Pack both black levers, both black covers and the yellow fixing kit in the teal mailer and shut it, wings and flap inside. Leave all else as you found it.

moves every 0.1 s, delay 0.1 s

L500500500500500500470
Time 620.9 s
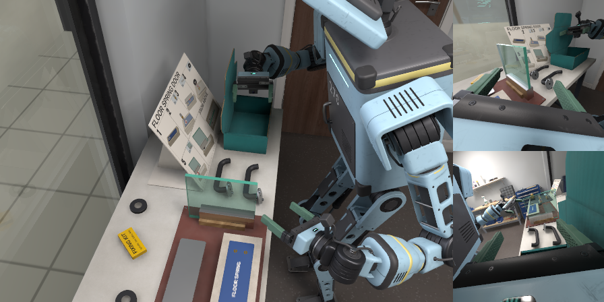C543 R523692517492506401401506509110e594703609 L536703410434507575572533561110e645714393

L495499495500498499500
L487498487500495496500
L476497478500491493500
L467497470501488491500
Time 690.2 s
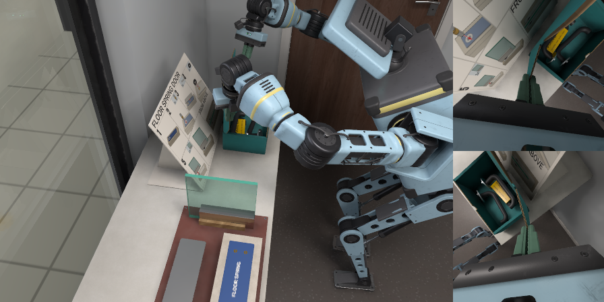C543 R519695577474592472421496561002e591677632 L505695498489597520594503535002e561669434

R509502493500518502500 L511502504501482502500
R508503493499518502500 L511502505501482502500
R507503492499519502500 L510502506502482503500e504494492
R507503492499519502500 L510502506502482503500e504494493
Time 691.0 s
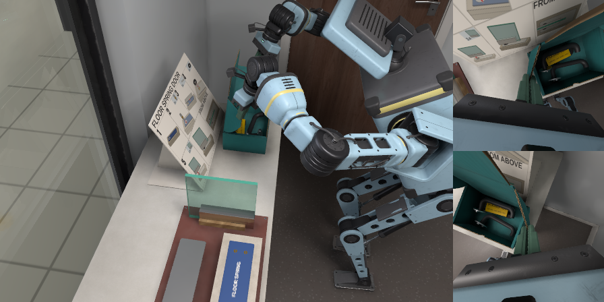C543 R526696570454588489464493593002e594677635 L514696502471595515561506579002e564667428

R503504491498519503500 L508503508503482502500
R504505491498519504500 L508504508503483503500
R504506491498518505500 L508505508504484505500
R505508492498517507500 L509507508504484507500
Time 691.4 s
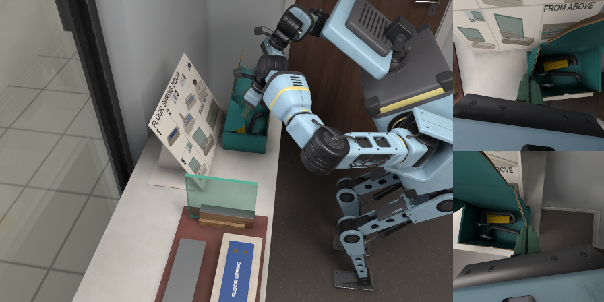C543 R529698565446584499490495599002e592676632 L517698505462592511538505592002e564666429

R505509492499516509500 L509508507505485508500
R506511492499515511500 L510510506505487510500
R507513493498514512500 L510512505506488511500
R507514494498512514500 L510514504506490512500
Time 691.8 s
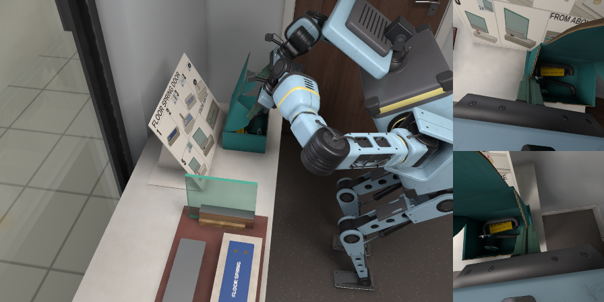C543 R532702561433574508511499599002e590678630 L522701508445583509518501598002e564667428

R507515496499510515500 L510515503506491513500
R507516497500507516500 L510517501506494514500e500506496
R507517498501505516500e497507496 L510518500505496514500
R507518499502503517500e498501497 L509519499504498514500
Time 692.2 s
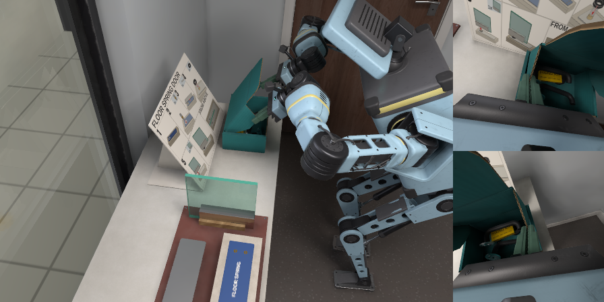C543 R536709559418555514520505598002e588683629 L526707509426566509509496600002e564669427

R506517500503502517500e497498495 L508520498503499514500
R505515500503501514500e496495493 L506518498502500512500
R503510500502501509500e496492492 L504514499502500508500
R501505500501501504500e497495494 L502509499
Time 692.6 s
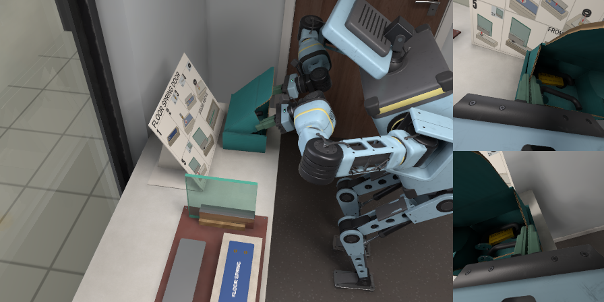C543 R538715559408536516519506598002e587681627 L528713509413548511510495599002e562675428

Re499498499
R500500501500501500500 L501504499500500498500
L501504499
hold
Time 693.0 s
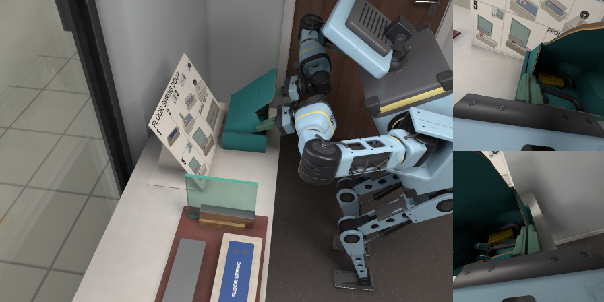C543 R538716559408535516519506598002e587681626 L528714509413547511510494599002e562675428

L500500500500500500500
hold
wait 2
L500500500500500500500
hold
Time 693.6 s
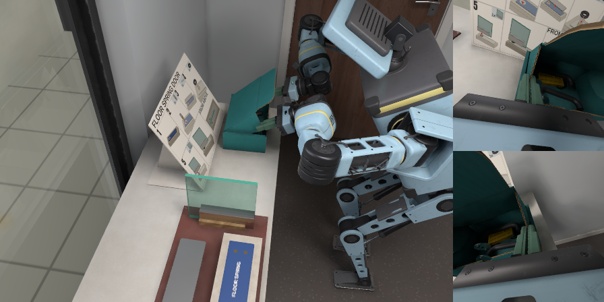C543 R538716559408535516519505598002e587681626 L528714509413548511510495599002e562675428

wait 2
L500500500500500500514
hold
L500500500
hold
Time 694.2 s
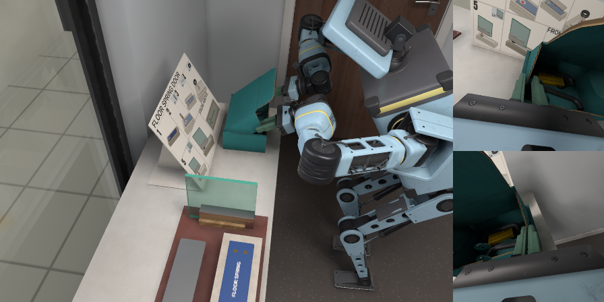C543 R538716559408535517520505598002e587680626 L528714509413548511510495599016e562675428

hold
L505498499500501499500
L513496497500503497500
L520489495498506496500
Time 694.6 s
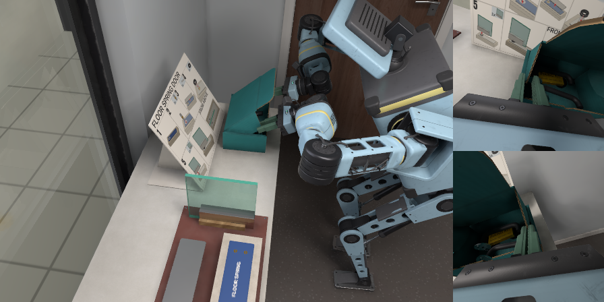C543 R538716559408535516520505598002e587680626 L531713509414549513512495599016e563674427

L523482494496511495500
L523476495494514494500e516479475
L521473496493516494500e519477474
L518471498494517494500
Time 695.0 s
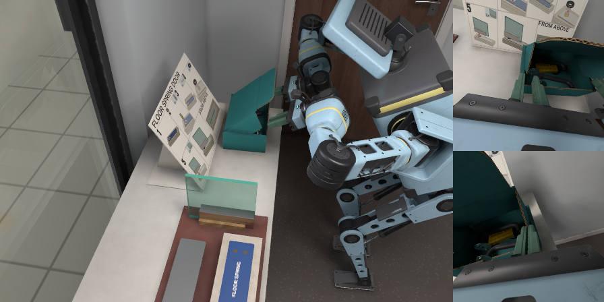C543 R538716559408535516520505598002e587680626 L541704506422557524530501595016e569667417

L516471499494518494500
L513470502495518496500
L510469505496519497500
L504469514497519498500e509489494
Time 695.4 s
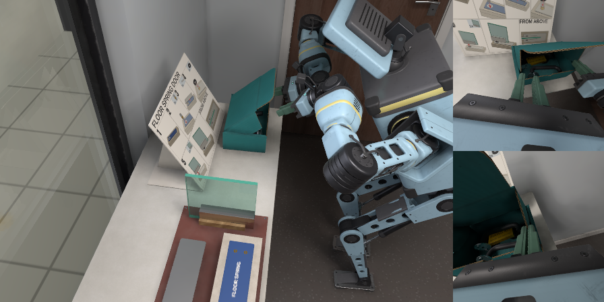C543 R538716559408535516519505598002e587680626 L547691507434565539555506583016e577662409

L498468525498519498500
L493474537499517497500
L489483546500514496500
L488496548501510496500
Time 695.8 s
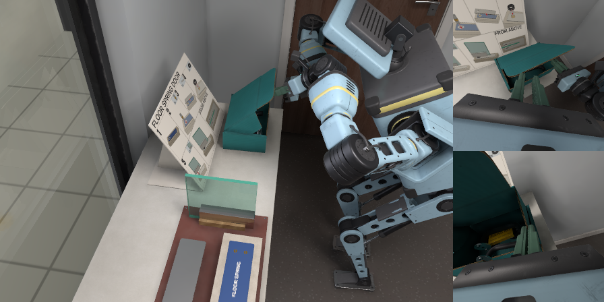C543 R538716559408535517520505598002e587680626 L544680521449569552574504567016e573658417

L490506543501507495500e482500534
L499516527e489502522
L510521510500500498500e495504507
L514526500499498499500e497506501
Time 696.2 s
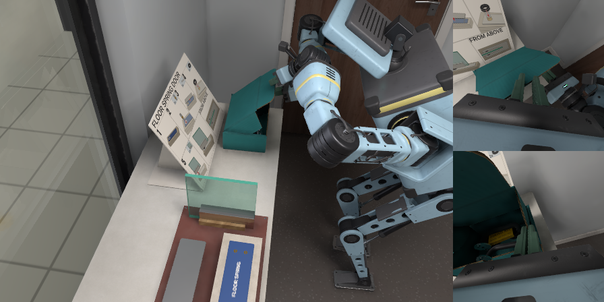C543 R538716559408535517520506598002e587681626 L544685534456571555578500562016e567658427

L511529498498497498500e497506502
L506531499497496497500
L500532500497494497500
L496529500497494497500
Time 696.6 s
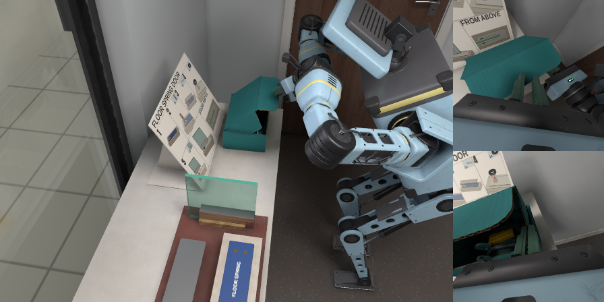C543 R538716559408535517520506598002e587681626 L546696534455573550574500567016e566661429

L494523500497495497500
L496515500497496497500
hold
L500504499
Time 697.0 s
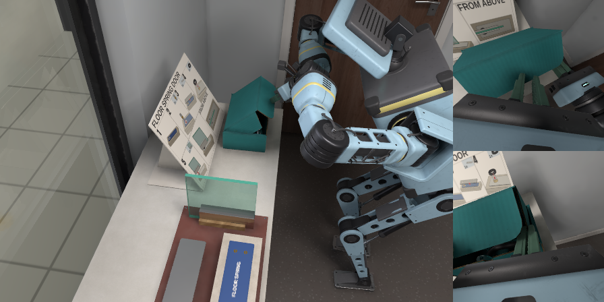C543 R538716559408535517520506598002e587681626 L544702534454576546571500571016e564663432

hold
R500499500500500500513
hold
hold
